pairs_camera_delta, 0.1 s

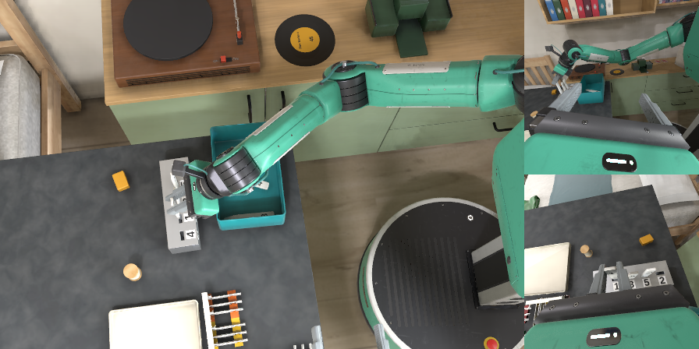R -193 65 1216, -70 35 63, -17 -93 34, 19. L 154 283 1005, -9 -87 49, 97 4 26, 110. Camera 1338, 0 -33 -94

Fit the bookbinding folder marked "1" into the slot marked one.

R: position x=-1 y=+2 z=+2 rotation rx=+0.0 ry=+0.7 rz=+0.3 grip=-10 | L: position x=+0 y=+0 z=+0 rotation rx=+0.0 ry=+0.0 rz=+0.0
